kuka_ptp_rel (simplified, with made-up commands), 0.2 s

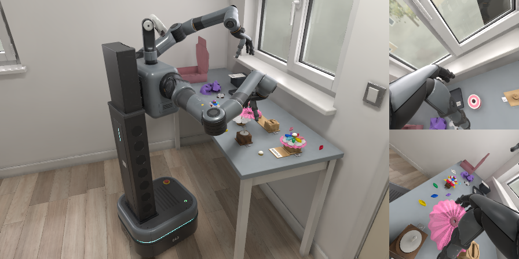R joints -22 79 34 121 117 -81 -49, 405 -368 123, 0 0 -100, 33 94 0, 96, tips 17 -21 118, 30 116 117, 6 115 119, -19 112 118. L joints 115 28 -70 58 -100 88 -125, 596 -113 349, 0 0 -100, -100 0 0, 96, tips 17 13 122, 29 -106 123, 6 -107 125, -18 -107 121. Torso joints 530. Base. Camera -577 -1231 757, 51 70 -49, 81 -59 -1

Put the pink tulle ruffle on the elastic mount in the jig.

R: PTP_REL {A1 -6.39, A2 -6.88, A3 7.44, A4 3.02, A5 -1.30, A6 -5.07, A7 -2.03}
L: PTP_REL {A1 -0.07, A2 -0.16, A3 -0.03, A4 -0.37, A5 0.00, A6 -0.10, A7 -0.22}
